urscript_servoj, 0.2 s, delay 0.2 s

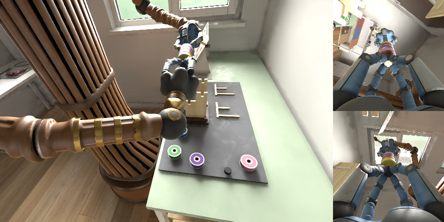R joints 103 47 -127 106 139 -64 -157, 430 -131 326, 6 100 7, -76 0 65, 19, tips 0 -19 179, 20 0 178, 0 20 179, -19 0 179. L joints -92 -47 56 109 136 -54 152, 440 36 336, -5 -100 0, 96 -5 26, 16, tips 0 17 179, 18 0 178, 0 -18 179, -18 0 179. Torso joints 542. Base. Camera 470 -690 602, -17 73 -66, 99 13 -11
servoj([1.8012, 0.8200, -2.2144, 1.8446, 2.4218, -1.1202, -2.7439]) # right
rq_move(230) # right
set_thumb([0.000, -0.019, 0.179]) # right
set_index([0.020, 0.000, 0.178]) # right
set_middle([0.000, 0.020, 0.179]) # right
set_ring([-0.019, 0.000, 0.179]) # right
servoj([-1.6105, -0.8289, 0.9757, 1.8983, 2.3731, -0.9457, 2.6554]) # left
rq_move(235) # left
set_thumb([0.000, 0.017, 0.179]) # left
set_index([0.018, 0.000, 0.178]) # left
set_middle([0.000, -0.018, 0.179]) # left
set_ring([-0.018, 0.000, 0.179]) # left
set_torso([0.542])
set_base([0.000, 0.000, 0.0000])

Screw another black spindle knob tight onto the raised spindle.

servoj([1.7584, 0.8665, -2.2337, 1.8545, 2.4827, -1.0684, -2.5891]) # right
rq_move(249) # right
set_thumb([0.000, -0.007, 0.172]) # right
set_index([0.003, -0.001, 0.169]) # right
set_middle([0.000, 0.003, 0.169]) # right
set_ring([-0.001, 0.000, 0.169]) # right
servoj([-1.5803, -0.7943, 0.9880, 1.8990, 2.3204, -0.9767, 2.5136]) # left
rq_move(255) # left
set_thumb([0.001, 0.001, 0.170]) # left
set_index([0.007, 0.000, 0.173]) # left
set_middle([-0.001, 0.004, 0.166]) # left
set_ring([-0.003, 0.000, 0.170]) # left
set_base([0.000, 0.000, -0.0002])
